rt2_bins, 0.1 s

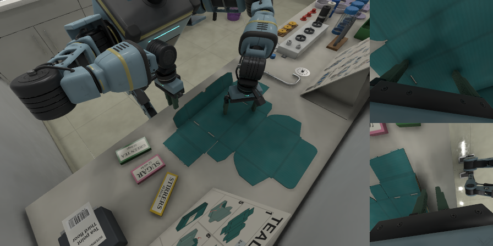R 393 -161 82, 10 0 -100, -99 3 -10, 22. L 571 42 15, 1 -1 -100, -62 -79 0, 110. Base. Camera 773 -435 595, -45 38 -81, 70 71 -5

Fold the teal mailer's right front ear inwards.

0 128 127 116 128 127 128 204 128 128 128 128 128 128 0 128 128 128
